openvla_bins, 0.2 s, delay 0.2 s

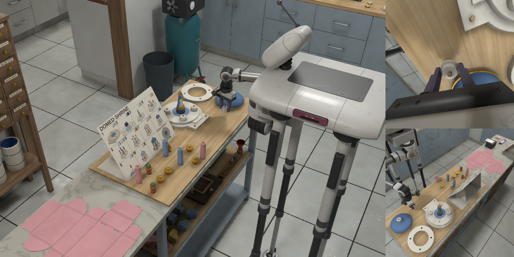R 183 -115 2452, 0 79 61, -75 -41 52, 41. Base. Camera 1477, 0 -79 -61

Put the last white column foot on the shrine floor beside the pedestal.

87 115 133 128 114 117 71 128 128 128
